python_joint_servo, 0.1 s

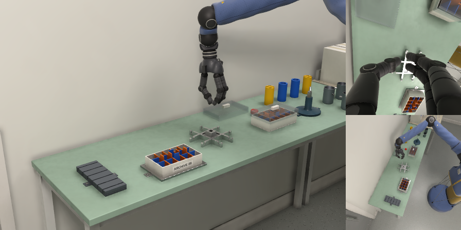R joints 119 40 -135 84 -72 33 -42, 826 -419 131, -15 7 -99, -97 17 16, 10, tips 0 -17 177, 15 16 178, -15 16 178. Torso joints 640. Base. Camera 29 1232 794, 48 -79 -37, -86 -52 -1
arm.servo_j([2.074, 0.690, -2.355, 1.458, -1.253, 0.573, -0.731])
arm.gripper.move(0.010)
arm.move_thumb(0.000, -0.017, 0.177)
arm.move_index(0.015, 0.016, 0.178)
arm.move_middle(-0.015, 0.016, 0.178)
torso.move(0.640)
base.move(0.000, 0.000, 0.000)

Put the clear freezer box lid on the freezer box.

arm.servo_j([2.090, 0.742, -2.387, 1.433, -1.249, 0.518, -0.716])
arm.move_middle(-0.015, 0.015, 0.178)
